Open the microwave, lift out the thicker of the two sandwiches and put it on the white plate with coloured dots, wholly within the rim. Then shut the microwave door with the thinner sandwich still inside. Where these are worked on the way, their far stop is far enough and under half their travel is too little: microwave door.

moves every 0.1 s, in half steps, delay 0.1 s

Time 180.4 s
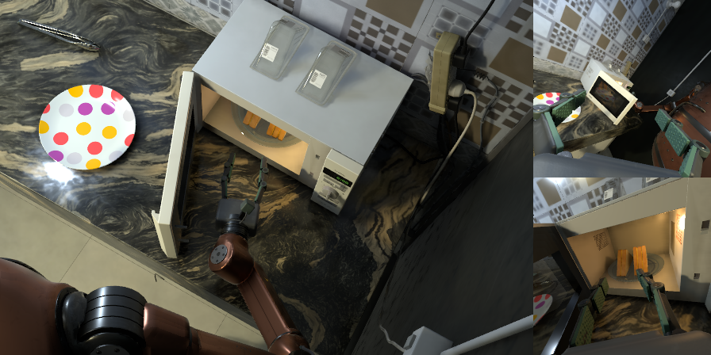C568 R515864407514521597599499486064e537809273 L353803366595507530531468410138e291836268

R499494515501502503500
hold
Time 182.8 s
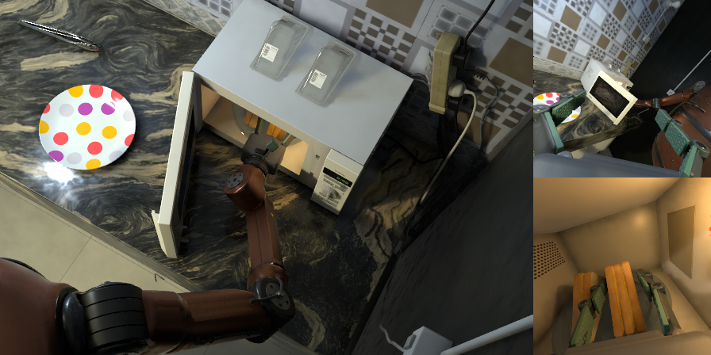C568 R540873447540515590591500459064e522826310 L353803366595507530531468410138e291836268

hold
hold
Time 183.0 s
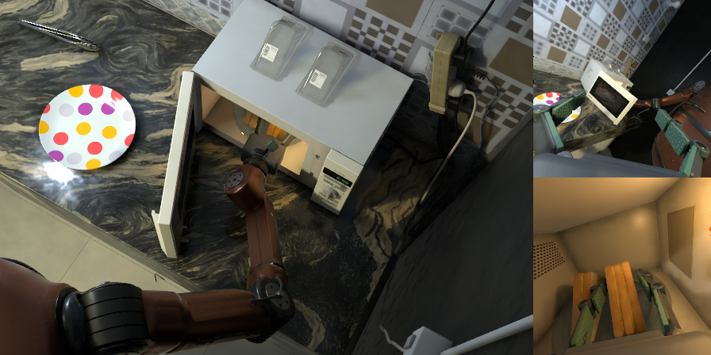C568 R540873447541515590591500459059e522826310 L353803366595507530531468410138e291836268

hold
hold
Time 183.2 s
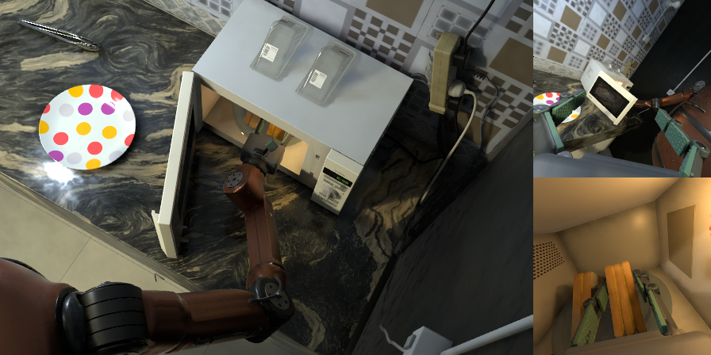C568 R540873447541515590591500458047e522826310 L353803366595507530531468410138e291836268

hold
hold
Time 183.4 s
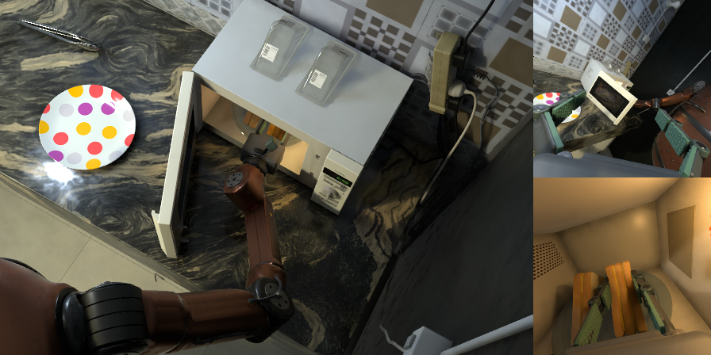C568 R540873447541515590591500458037e522826310 L353803366595507530531468410138e291836268

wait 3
R501498498
R500490496
